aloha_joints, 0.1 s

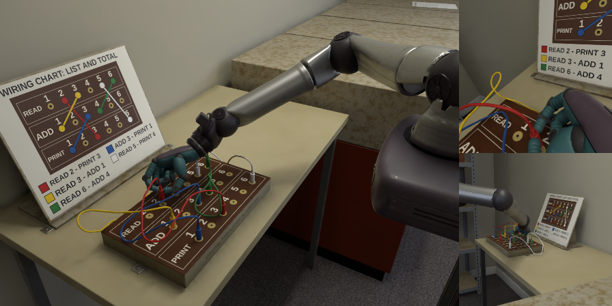R joints 43 97 65 86 -30 17 -13, 591 187 71, -24 72 -66, 94 33 2, 1, tips 18 36 106, 19 58 108, 7 45 63, -10 43 56, -22 42 51. Torso joints 793. Base. Camera 94 694 612, 44 -73 -52, -85 -52 0
[0.745, 1.699, 1.136, 1.498, -0.530, 0.288, -0.220, 0.01, 0.018, 0.036, 0.106, 0.019, 0.058, 0.108, 0.007, 0.045, 0.063, -0.010, 0.043, 0.056, -0.022, 0.042, 0.051, 0.793, 0.000, 0.000, 0.000]

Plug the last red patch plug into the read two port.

[0.745, 1.711, 1.136, 1.496, -0.532, 0.285, -0.228, 0.00, 0.018, 0.042, 0.103, 0.020, 0.053, 0.105, 0.007, 0.045, 0.063, -0.010, 0.043, 0.056, -0.022, 0.042, 0.051, 0.793, 0.000, 0.000, 0.000]
